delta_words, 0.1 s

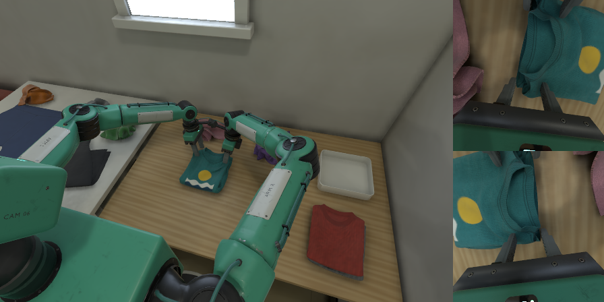R -41 837 661, -21 97 -9, 28 14 95, 48. L -170 836 704, 13 97 -19, -28 -14 -95, 48. Base. Camera 871, -4 77 64, 100 5 0

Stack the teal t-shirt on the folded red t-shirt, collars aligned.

R down 6 L down 7
